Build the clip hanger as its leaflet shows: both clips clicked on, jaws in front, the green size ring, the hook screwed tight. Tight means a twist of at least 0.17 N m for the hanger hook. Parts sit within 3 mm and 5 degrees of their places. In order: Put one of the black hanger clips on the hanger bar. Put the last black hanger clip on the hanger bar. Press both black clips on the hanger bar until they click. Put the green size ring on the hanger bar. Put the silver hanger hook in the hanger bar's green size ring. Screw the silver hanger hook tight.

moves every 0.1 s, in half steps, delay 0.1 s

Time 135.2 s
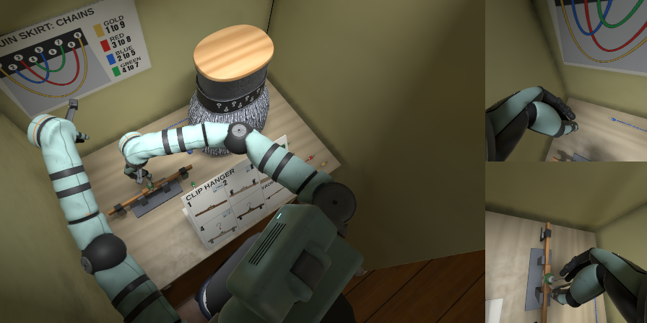C565 R440744344543590493411544515024t513522604i517557605m503558605e515685352 L405697355538585537593464488002t513468605i518454605m504453605e440681273

hold
R503496498501492502500
R504492495500450500500
R504486492500406500500t499500500
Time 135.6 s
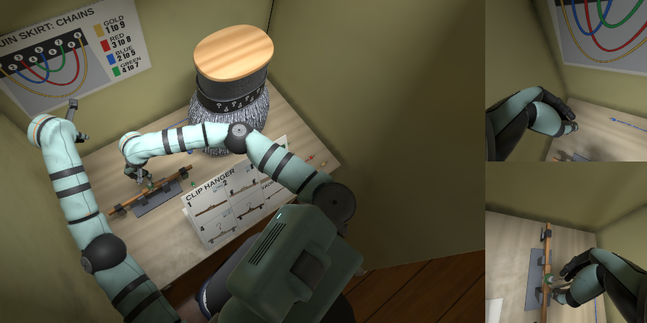C565 R440743344543590497410543508024t514522604i517557605m504558605e516685352 L405697355538585537593464488002t513468605i518454605m504453605e440681273

R507476492500388500500
R508466494502384499500
R508462494500384500500
R509466495500384500500
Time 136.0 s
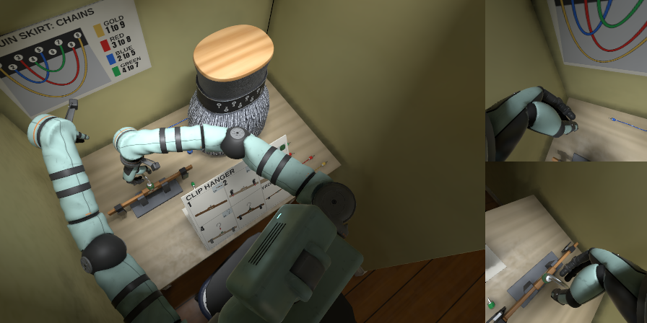C565 R441738344531590531435544438024t513522604i517557605m504558605e514687350 L405697355538585537593464488002t513468605i518454605m504453605e440681273

R510478497502384499500
R510488500502384499500
R510494500502384499500e486498478
R511496501502384499500
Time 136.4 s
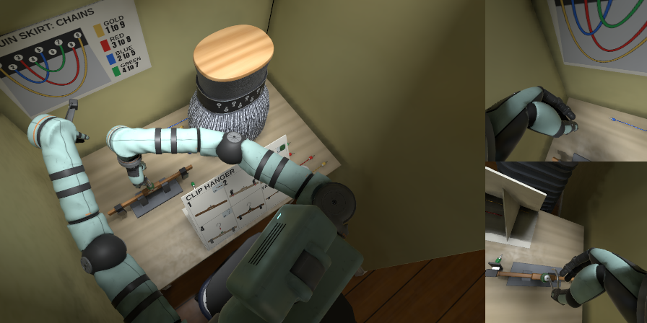C565 R441734344496590544508544410024t513522604i517557605m504558605e511687345 L405697355538585537593464488002t513468605i518454605m504453605e440681273

R510496503502384499500
R508498504502384499500
R506498505500384500500
R504498505500384500500
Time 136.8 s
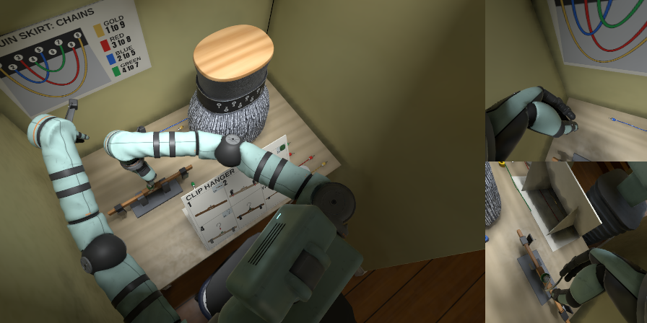C565 R441734344466590528569544443024t513522604i517557605m504558605e510688344 L405697355538585537593464488002t513468605i518454605m504453605e440681273

R504502505503386500500e504508505
R504512505503394500500
R502532503500438500500
R503550498500492500500
